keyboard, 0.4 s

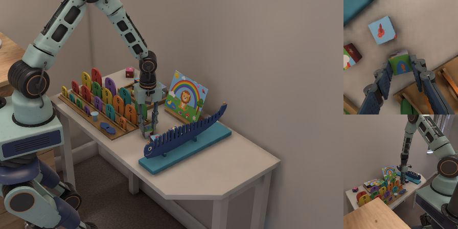R -77 1259 1818, -1 100 0, -94 -1 -33, 35. Base. Camera 1312, 1 55 83, 100 -1 0

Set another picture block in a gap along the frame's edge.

> r20 x10
